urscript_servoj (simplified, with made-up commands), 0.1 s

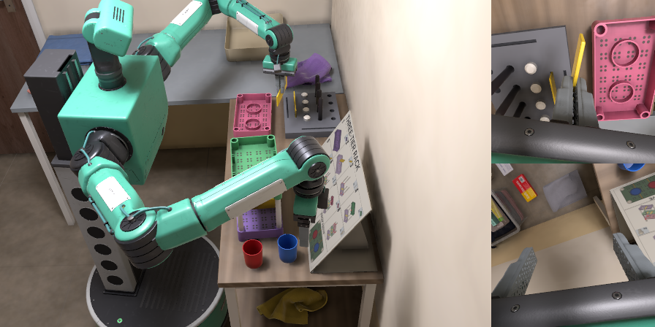R joints 114 52 -96 80 -78 105 -147, 636 -395 339, -1 0 -100, 6 100 -1, 88. L joints 118 67 -113 116 100 -87 128, 499 353 198, 0 0 -100, -99 16 0, 3. Torso joints 568. Base. Camera 677 -1195 1269, -15 72 -67, 99 15 -7
right: servoj([1.9833, 0.9037, -1.6782, 1.4016, -1.3567, 1.8318, -2.5681])
right: rq_move(51)
left: servoj([2.0509, 1.1640, -1.9796, 2.0284, 1.7483, -1.5227, 2.2295])
left: rq_move(249)
set_torso([0.568])
set_base([0.000, 0.000, 0.0000])

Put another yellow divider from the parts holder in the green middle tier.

left: servoj([2.0659, 1.0576, -1.9444, 2.0649, 1.8058, -1.5174, 2.2153])
left: rq_move(255)
